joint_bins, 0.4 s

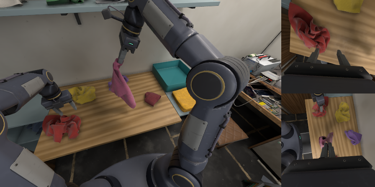R joints -39 24 -20 52 9 97 114, 475 -52 1191, 12 40 -91, 99 -6 11, 2. L joints -34 25 -46 90 -2 69 6, 467 277 940, 0 0 -100, 25 -97 0, 60. Torso joints 409. Base. Camera 49 -22 1422, 65 -19 -73, -28 -96 0

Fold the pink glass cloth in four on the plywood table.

128 127 129 128 130 128 129 2 128 128 128 128 128 128 128 140 128 128 128 128
